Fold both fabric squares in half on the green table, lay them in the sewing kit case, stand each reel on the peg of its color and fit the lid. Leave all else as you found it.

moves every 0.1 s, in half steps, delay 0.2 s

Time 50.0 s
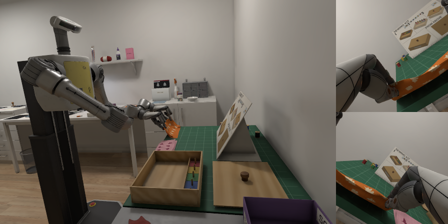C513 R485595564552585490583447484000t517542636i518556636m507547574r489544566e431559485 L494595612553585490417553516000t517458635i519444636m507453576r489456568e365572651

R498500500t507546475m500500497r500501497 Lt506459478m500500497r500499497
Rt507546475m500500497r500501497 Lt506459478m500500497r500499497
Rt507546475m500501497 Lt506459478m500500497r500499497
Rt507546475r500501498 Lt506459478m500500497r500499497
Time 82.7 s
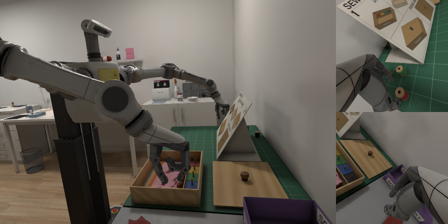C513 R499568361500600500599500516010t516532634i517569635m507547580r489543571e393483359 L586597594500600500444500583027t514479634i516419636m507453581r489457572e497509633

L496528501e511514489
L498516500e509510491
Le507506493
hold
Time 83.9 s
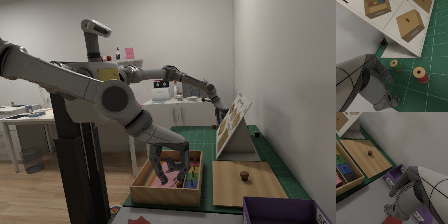C513 R499568361500600500599500516010t516532634i517569635m507547580r489543571e393483359 L586603594500600500444500583015t515472634i517429636m507453580r489457572e498512632

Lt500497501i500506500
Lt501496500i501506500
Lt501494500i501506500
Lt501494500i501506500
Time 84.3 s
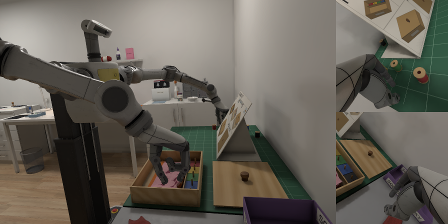C513 R499568361500600500599500516010t516532634i517569635m507547580r489543571e393483359 L586603594500600500444500583007t515468635i517436636m507453580r489457572e498512632

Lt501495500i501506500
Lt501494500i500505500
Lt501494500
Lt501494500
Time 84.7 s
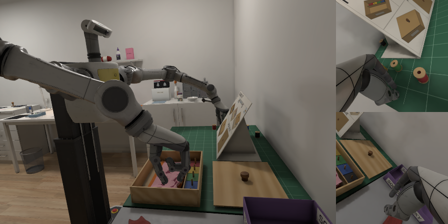C513 R499568361500600500599500516010t516532634i517569635m507547580r489543571e393483359 L586603594500600500444500583000t517461635i518443636m507453580r489457572e498512632

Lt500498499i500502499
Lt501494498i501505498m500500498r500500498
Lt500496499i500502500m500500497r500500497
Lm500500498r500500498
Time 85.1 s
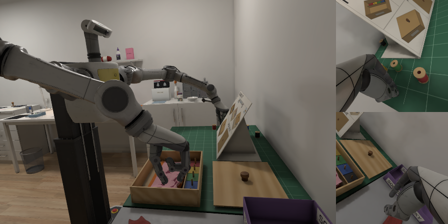C513 R499568361500600500599500516010t516532634i517569635m507547580r489543571e393483359 L586603594500600500444500583000t517459635i518447635m507453580r489457571e498512632

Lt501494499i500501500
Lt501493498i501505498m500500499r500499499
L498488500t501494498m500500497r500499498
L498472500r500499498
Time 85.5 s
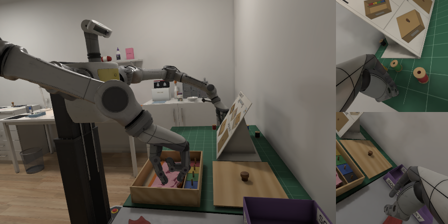C513 R499568361500600500599500516010t516532634i517569635m507547580r489543571e393483359 L586603594500600500444500583000t517457635i518444636m507453578r489456569e498512632

L498460500t500499499i500502500r500500499
L498458502t498510500i499490501m500501502r500501501
L496460501t497520500i499478501m500500504r500501504
L492462497t497521500i499476500m500500505
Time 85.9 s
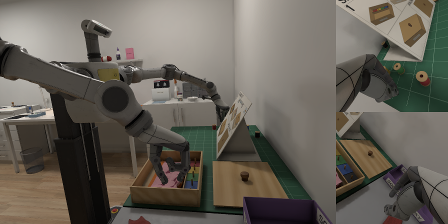C513 R499568361500600500599500516010t516532634i517569635m507547580r489543571e393483359 L586597594500600500444500583000t517459634i518443636m507453576r489456567e497508633

L483468492i499484499m500500502
L474478485m500500501
L467488482
L463498482e493482507
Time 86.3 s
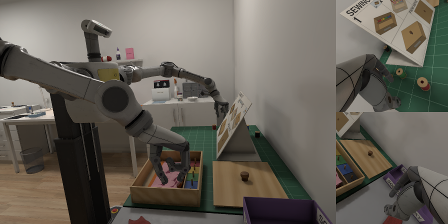C513 R499568361500600500599500516010t516532634i517569635m507547580r489543571e393483359 L583590592500600500444500583027t514479634i516419636m507453580r489457571e494503636

L463500482i500501500
L465500480
L465502480
L465504480
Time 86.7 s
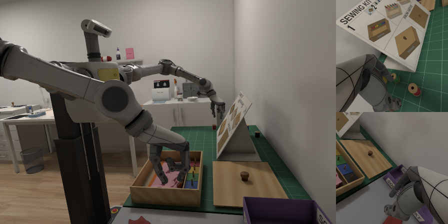C513 R499568361500600500599500516010t516532634i517569635m507547580r489543571e393483359 L576590588500600500444500583028t514480634i516419635m507453580r489457571e491499638

L472512485
L483526492
L492536497
L496538501
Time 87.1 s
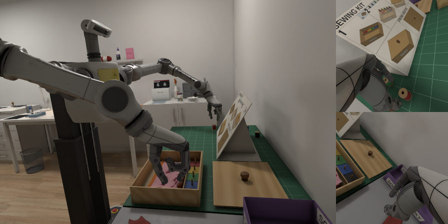C513 R498568361500600500599500516010t516532634i517569635m507547580r489543571e393483359 L570593585500600500444500583028t514480634i516420635m507453580r489457571e489499639

L498536500
L498536500
L498526500
hold
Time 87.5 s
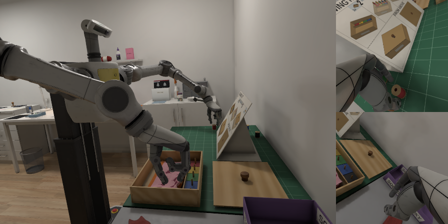C513 R499568361500600500599500516010t516532634i517569635m507547580r489543571e393483359 L570602585500600500444500583027t514480634i516420635m507453580r489457571e491503638

hold
Lt500499500
Lt501495500i500504500
Lt501494500i500505500
Lt501495500i500505500
